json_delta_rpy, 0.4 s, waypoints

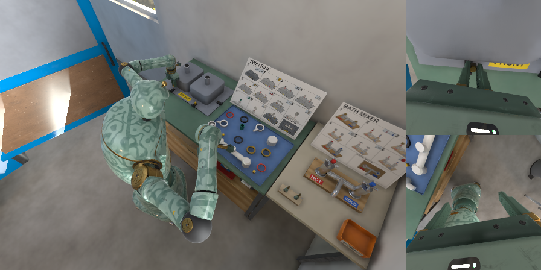R 366 -189 292, 0 0 -100, 0 -100 0, 110. L 213 606 63, 0 -2 -100, 55 -83 2, 15. Base. Camera 314 -567 1067, 5 56 -83, 99 -12 -3

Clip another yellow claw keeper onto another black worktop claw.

{"right": {"position": {"x": 0.1, "y": -0.1, "z": 0.0}}, "left": {"position": {"x": -11.0, "y": 2.9, "z": -7.7}, "rotation": {"roll": 0.5, "pitch": 0.2, "yaw": 0.0}, "grip": 0.00}}
